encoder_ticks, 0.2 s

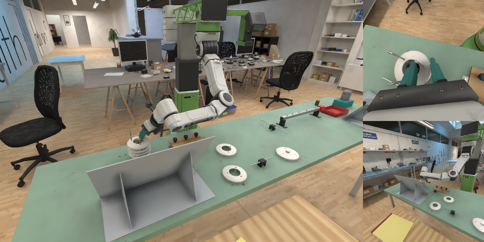R joints -3 51 74 78 -87 -80 -103, 627 -430 132, -47 -45 -76, -63 77 -7, 35. Torso joints 509. Base. Camera 1450 -458 616, -86 23 -45, 26 97 0
2011,2627,2892,2931,1061,1141,880,35,509,0,0,2048

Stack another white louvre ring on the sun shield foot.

1988,2655,2870,2951,1038,1098,871,35,509,0,0,2048
